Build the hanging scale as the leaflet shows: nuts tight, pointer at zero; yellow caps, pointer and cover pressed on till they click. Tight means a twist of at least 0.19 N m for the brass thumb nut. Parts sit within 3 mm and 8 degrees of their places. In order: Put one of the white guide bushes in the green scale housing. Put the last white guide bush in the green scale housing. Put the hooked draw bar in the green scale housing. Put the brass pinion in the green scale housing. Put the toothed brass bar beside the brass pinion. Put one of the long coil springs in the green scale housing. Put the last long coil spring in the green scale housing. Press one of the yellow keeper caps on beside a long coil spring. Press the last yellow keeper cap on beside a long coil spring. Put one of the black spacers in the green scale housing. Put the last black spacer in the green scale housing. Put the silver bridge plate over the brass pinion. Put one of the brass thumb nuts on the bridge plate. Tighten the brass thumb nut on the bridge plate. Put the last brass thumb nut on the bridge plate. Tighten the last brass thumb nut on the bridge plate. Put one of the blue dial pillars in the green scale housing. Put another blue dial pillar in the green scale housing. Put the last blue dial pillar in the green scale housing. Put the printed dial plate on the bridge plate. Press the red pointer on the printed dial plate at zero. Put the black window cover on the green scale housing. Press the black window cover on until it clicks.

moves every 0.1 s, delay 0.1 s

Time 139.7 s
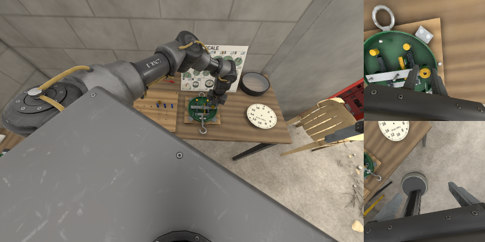C563 R616580273500600500582500443110e626480217 L553670366501600500590500457029e502565356 E534563

L506500495
hold
hold
hold
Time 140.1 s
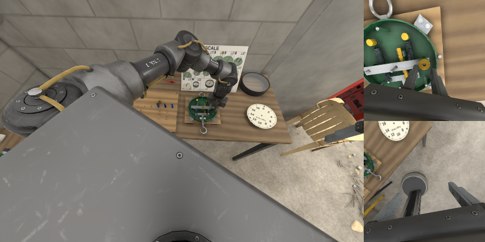C563 R616580273500600500582500443110e626480217 L553669363500600500590500457029e503565356 E534563

hold
L508500514
L513500526
L509499525
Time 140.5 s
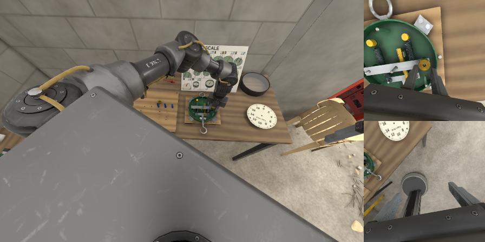C563 R616580273500600500582500443110e626480217 L554670364500600500590500457029e505566355 E534563

L498500510
L488501491
L485500477
L493499477
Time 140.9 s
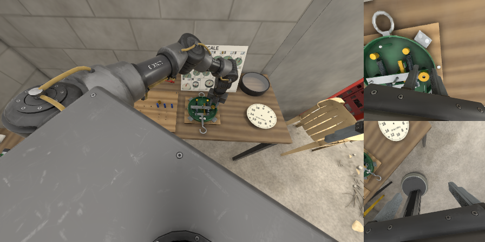C563 R616580273500600500582500443110e625480217 L554670369500600500590500457029e504566354 E534563

L503499489
L513500509
L515501524
L509500523
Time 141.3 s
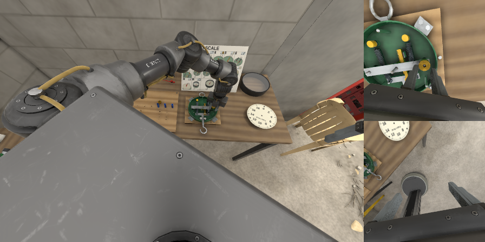C563 R616580273500600500582500443110e626480217 L554669365500600500590500457029e505566355 E534563

L498500511
L488500492e487493512
L486500477
L492500476
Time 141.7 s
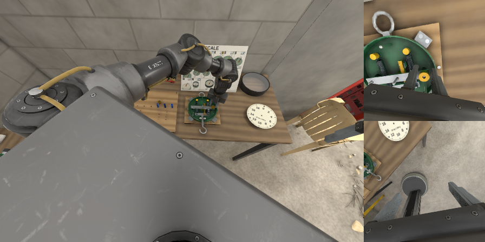C563 R616580273500600500582500443110e625480217 L554670369500600500590500457029e504566354 E534563

L502499488
L512500509
L515501524
L509500523
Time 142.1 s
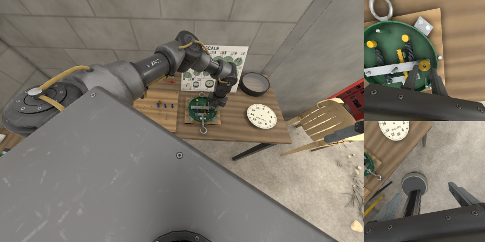C563 R616580273500600500582500443110e626480218 L554670365500600500590500457029e505566355 E534563

L499500511
L488500491
L485500477
L492500477
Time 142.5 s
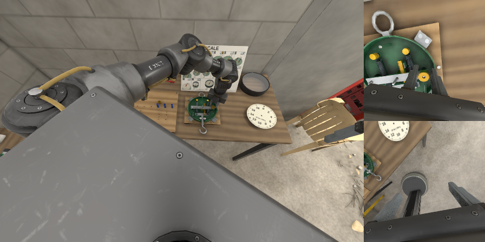C563 R616580273500600500582500443110e625480217 L554670369500600500590500457029e504566354 E534563

L503500488
L512500508
L515500523
L509500523
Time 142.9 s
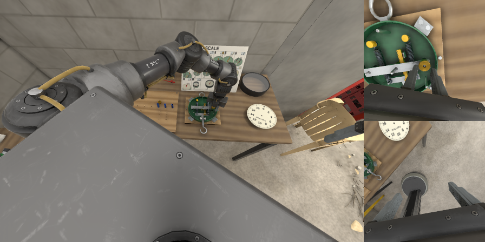C563 R616580273500600500582500443110e626480218 L554670365500600500590500457029e505566355 E534563

L499500511
L488500492
L485499477
L492499477
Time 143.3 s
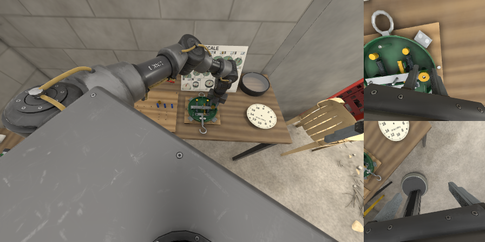C563 R616580273500600500582500443110e625480217 L554670369500600500590500457029e504567354 E534563

L502500488
L513500509
L515500524
L509499523
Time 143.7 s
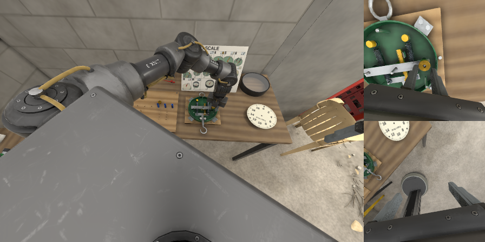C563 R616580273500600500582500443110e626480218 L554670365500600500590500457029e505567355 E534563

L499499512
L492500498
L492500489
L496500488
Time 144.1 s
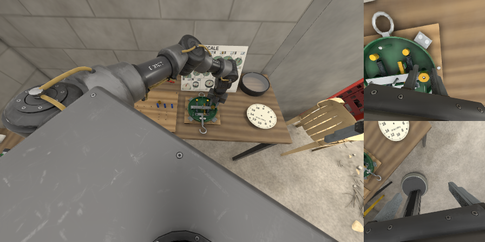C563 R616580273500600500582500443110e625480217 L554670370500600500590500457029e505567354 E534563

L500500493
hold
hold
hold
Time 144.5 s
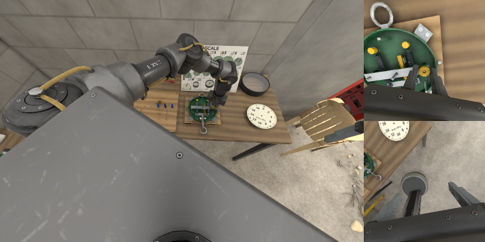C563 R616580273500600500582500443110e626480217 L554670367500600500590500457029e504567355 E534563

hold
hold
hold
L500499500500500500471
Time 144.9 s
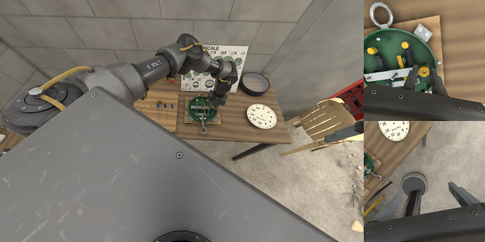C563 R616580273500600500582500443110e626480217 L554670367500600500590500457029e504567354 E534563

hold
hold
hold
L501500500500504500500
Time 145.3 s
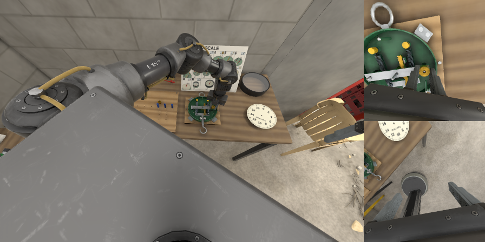C563 R616580273500600500582500443110e626480217 L554670367500600500590500457023e504567355 E534563

L501500500500522500500
L501500500500539500500
L501500500500533500500
hold
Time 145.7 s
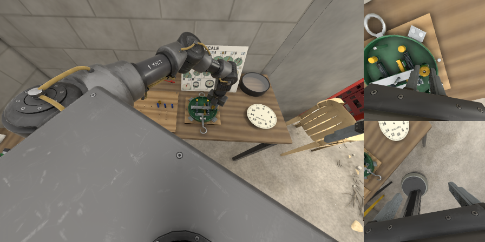C563 R616580273500600500582500443110e626480217 L554670367500600500575500434023e505565354 E534563

hold
hold
L501500500500522500500e501499500
L501500500500541500500e500499500
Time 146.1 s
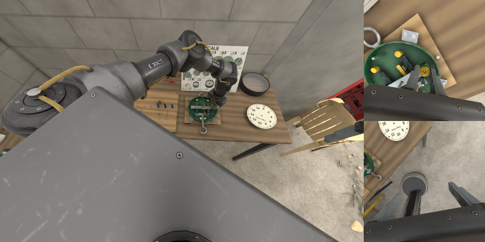C563 R616580273500600500582500443110e626480217 L554670367500600500566500425023e506564354 E534563

L501500500500534500500
L501500500500515500500
hold
hold
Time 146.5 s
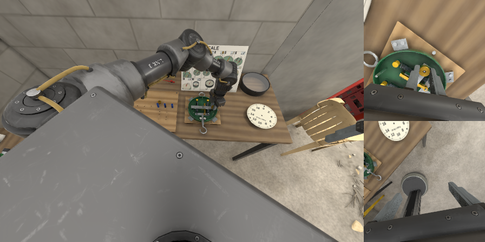C563 R616580273500600500582500443110e626480217 L554670367500600500532500405023e506563354 E534563

L501500500500522500500e499501500
L501500500500540500500e498502500
L501500500500533500500
hold
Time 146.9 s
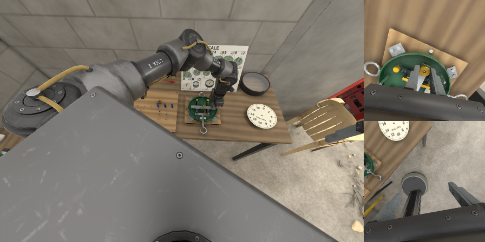C563 R616579273500600500582500443110e626480217 L554669367499600500505500400023e506564354 E534563

L501500500500503499500
hold
hold
hold
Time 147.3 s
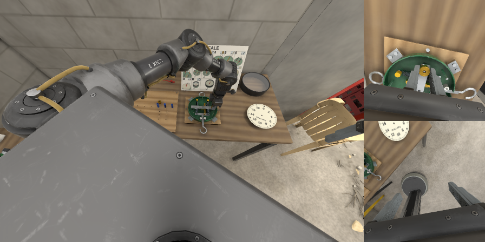C563 R616579273500600500582500443110e626480217 L554670367500600500492500400023e506564354 E534563

L501500500500522500500e501499499
L501500500500541500500e501498499
L501500500500535500500
L501500500500516500500
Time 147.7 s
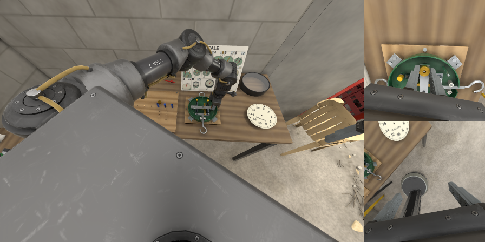C563 R616580273500600500582500443110e626480217 L554670367500600500466500406023e506564354 E534563

hold
hold
L500500500500512500500e499500500
L500500500500522500500e498503501
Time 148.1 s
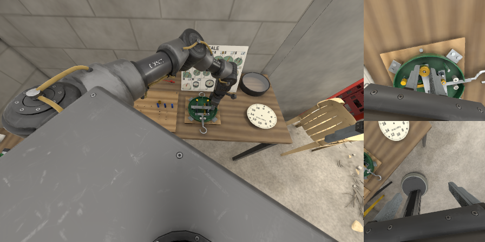C563 R616580273500600500582500443110e626480217 L554670367500600500454500411023e506563354 E534563

L500500500500518500500
L500500501500508500500
hold
hold
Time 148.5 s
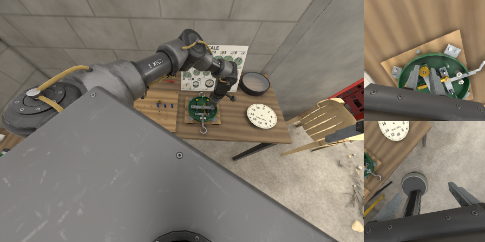C563 R616579273500600500582500443110e626480217 L554670367500600500437500422024e506564354 E534563

hold
L500500501500501500510
L500500501500501500505
hold
hold
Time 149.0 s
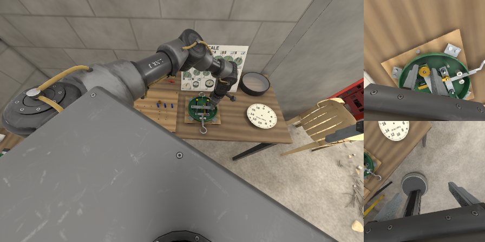C563 R616579273500600500582500443110e626480217 L554670367500600500436500423029e506564354 E534563

L500497500
L500493499
L492486501500496500500
L477478504500491500500
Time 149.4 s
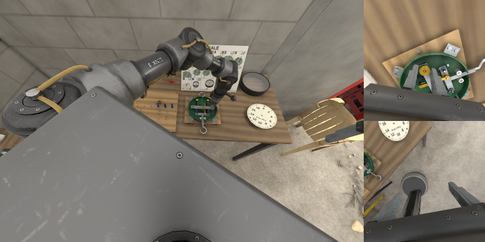C563 R616579273500600500582500443110e626480217 L554668367500600500436500423029e506563355 E534563

L463478507500486500506
L455488508500484500500
L450497508500482500500
L450499509500481500500
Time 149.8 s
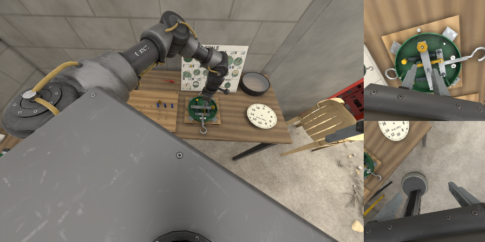C563 R616579273500600500582500443110e626480217 L540661370500600500452500412035e492556364 E534563

L450499509500481500500
L451500509499482500500
L450501508499481500500
L450500508500481500500
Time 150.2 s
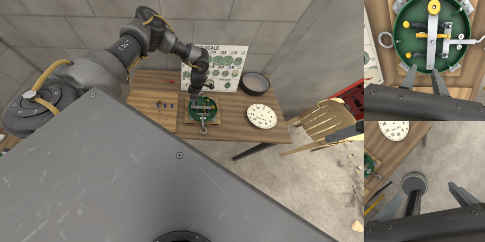C563 R616580273500600500582500443110e626480217 L519661374500600500477500403035e472556371 E534563

L450500508500482500500
L450500509500482500500
L451501509500482501500
L451500509500481501500
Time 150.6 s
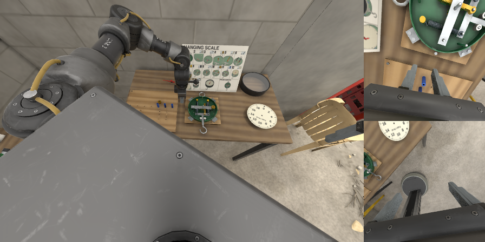C563 R616579273500600500582500443110e626480217 L500661377501600500503500400035e452556374 E534563

L451500508499481500500
L451500508499482500500e455494494
L450501509500482500500
L450501509500481500500
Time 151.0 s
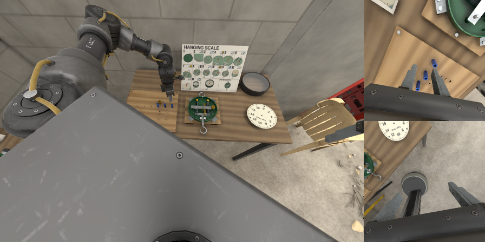C563 R616580273500600500582500443110e626480217 L480661381500600500529500404035e434555372 E534563

L455505507500483500500
L465510506500487500500
L477513504500491500500
L489511502
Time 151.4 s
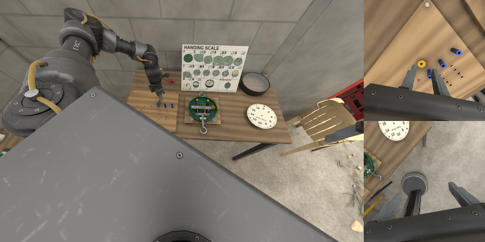C563 R616580273500600500582500443110e626480217 L463664384500600500549500413035e419555368 E534563

L498506501
hold
hold
hold
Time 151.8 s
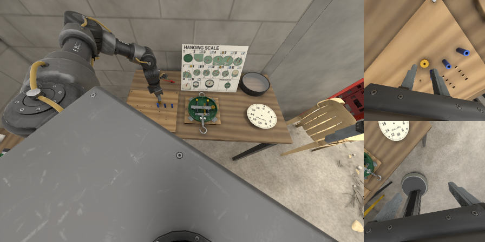C563 R616580273500600500582500443110e626480217 L461667384500600500551500414035e417557368 E534563

hold
L500504499500492500500
L500508499500485500500
L500515499500486501500
L500520500500492500500
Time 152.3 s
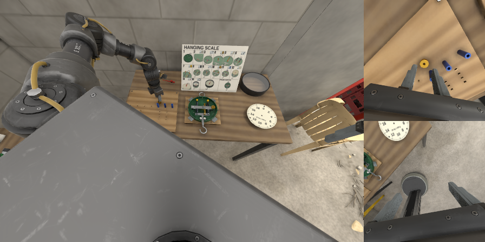C563 R616580273500600500582500443110e626480217 L461668384500600500559499419035e418558368 E534563

L500523500500497500500
L499522500
L500514500
hold
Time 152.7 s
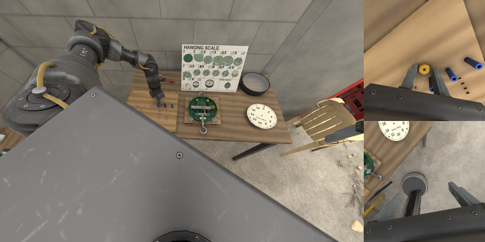C563 R616580273500600500582500443110e626480217 L461677384500600500565500424035e421564368 E534563

L500500500
L500500499501500500465
hold
L500500500500500500500
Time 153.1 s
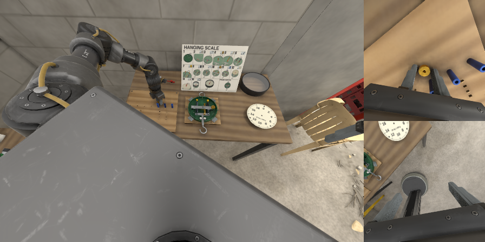C563 R616580273500600500582500443110e626480217 L461678384500600500565500424035e421565368 E534563

hold
hold
hold
L500494500
L500488500
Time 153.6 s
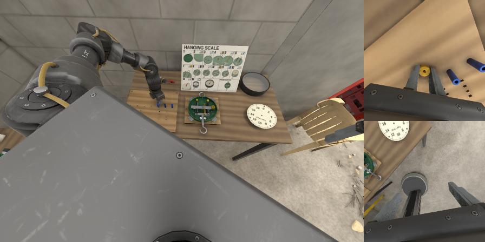C563 R616580273500600500582500443110e626480217 L461678384500600500565500424023e421565368 E534563

L500486500
L500487500
L500484500e497489501
L502479500500499500500e496485501
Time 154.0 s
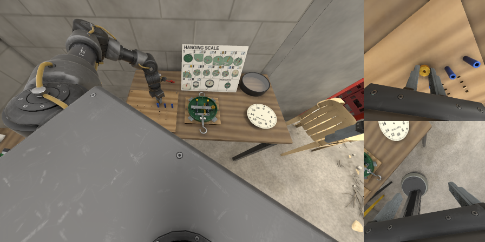C563 R616580273500600500582500443110e626480217 L461673384500600500565500424023e419562368 E534563

L512474497500494500500
L524474494500489500500
L533482491500485500500
L538491490499482500500
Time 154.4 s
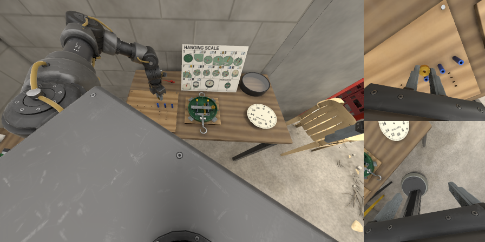C563 R616580273500600500582500443110e626480217 L466664383500600500570500429023e420557368 E534563

L540498490499481500500
L540499491500481500500
L539500491500482500500
L539500490500482500500
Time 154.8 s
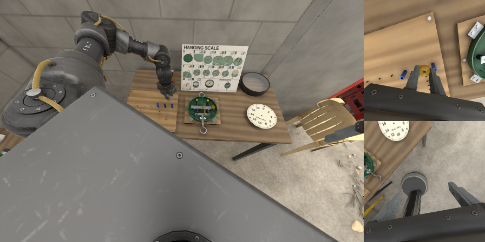C563 R616580273500600500582500443110e626480217 L481662379500600500586500449023e431558371 E534563

L539500490500482500500e536504504
L539499490500482500500
L540499491500481500500
L539500490500481500500
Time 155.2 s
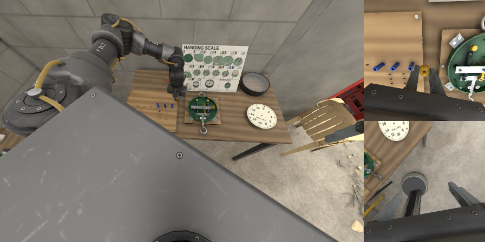C563 R616580273500600500582500443110e626480217 L497662375500600500596500473023e445561373 E534563

L539500490501481500500
L538501490501482500500
L534504491500484500500
L528508493500487500500
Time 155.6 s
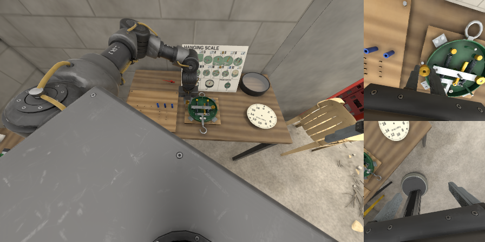C563 R616580273500600500582500443110e626480217 L513662371500600500600500499023e460564372 E534563

L516509496500492500500
L506508499
hold
hold
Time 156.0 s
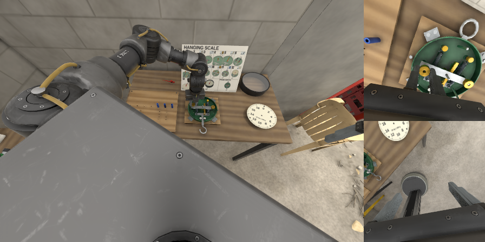C563 R616580273500600500582500443110e625480217 L520665369500600500599500512023e467567370 E534563

L499500500
hold
hold
L500501499
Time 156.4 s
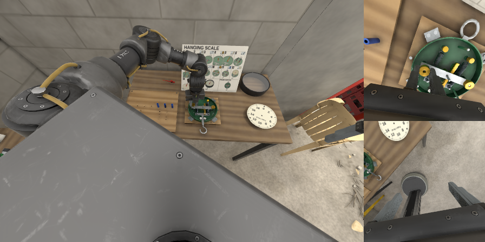C563 R616580273500600500582500443110e626480217 L520666369500600500599500512023e467568370 E534563

L499503498
L499504498
L499504499
L500503500
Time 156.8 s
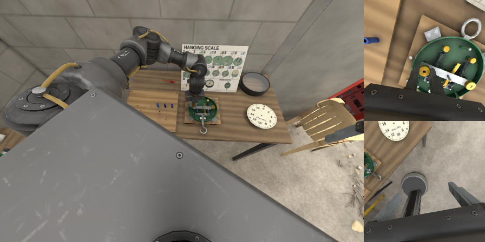C563 R616580273500600500582500443110e626480217 L520667369500600500599500512023e467568370 E534563

L500504500
L500504500
L500505500
hold
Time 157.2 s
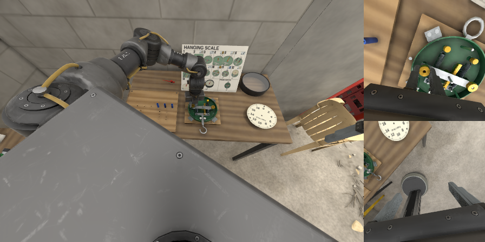C563 R616580273500600500582500443110e626480217 L520668369500600500599500511023e467569370 E534563

hold
hold
hold
L500501500500508500500
